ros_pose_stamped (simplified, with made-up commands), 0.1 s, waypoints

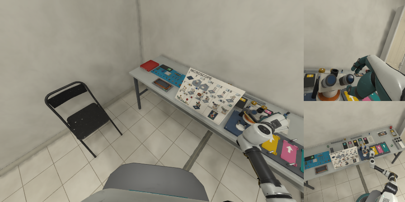R 451 -589 261, 54 -46 -71, 15 -77 62, 42, tips 15 18 124, 24 75 125, 6 75 125, -10 40 66, -22 39 59. Base. Camera 69 2 783, 65 7 -76, 10 -99 0
pose: {position: {x: 0.4512, y: -0.5890, z: 0.2615}, orientation: {x: 0.909, y: 0.162, z: 0.246, w: 0.295}}
gripper: {position: 0.0420}
thumb: {thumb_x: 0.0148, thumb_y: 0.0184, thumb_z: 0.1241}
index: {index_x: 0.0239, index_y: 0.0755, index_z: 0.1251}
middle: {middle_x: 0.0064, middle_y: 0.0753, middle_z: 0.1250}
ring: {ring_x: -0.0096, ring_y: 0.0404, ring_z: 0.0658}
little: {little_x: -0.0215, little_y: 0.0394, little_z: 0.0594}
base: {forward: 0.0000, left: 0.0000, turn_left: 0.000}

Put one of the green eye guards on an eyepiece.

pose: {position: {x: 0.4197, y: -0.5902, z: 0.2386}, orientation: {x: 0.931, y: 0.158, z: 0.212, w: 0.252}}
gripper: {position: 0.0421}
thumb: {thumb_x: 0.0148, thumb_y: 0.0176, thumb_z: 0.1247}
index: {index_x: 0.0239, index_y: 0.0758, index_z: 0.1251}
middle: {middle_x: 0.0064, middle_y: 0.0761, middle_z: 0.1250}
ring: {ring_x: -0.0096, ring_y: 0.0404, ring_z: 0.0660}
little: {little_x: -0.0217, little_y: 0.0395, little_z: 0.0589}
base: {forward: -0.0001, left: 0.0002, turn_left: 0.000}
